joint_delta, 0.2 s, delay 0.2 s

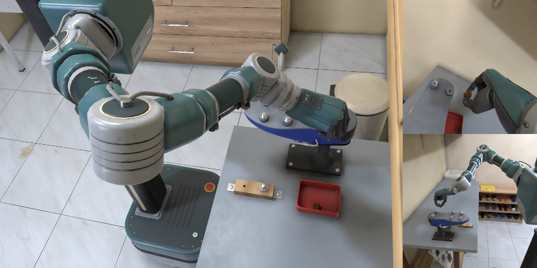R joints 113 43 -127 121 -147 62 -71, 576 -106 221, 30 5 -95, 95 -11 30, 5, tips 15 32 124, 16 60 126, 7 45 62, -10 43 56, -22 41 51. Torso joints 723. Base. Camera 546 -635 896, -29 55 -78, 95 28 -16

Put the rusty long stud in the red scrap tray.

R344619558423483265260495t501514496i502485495m500500500r500500500l501500501 B500500500
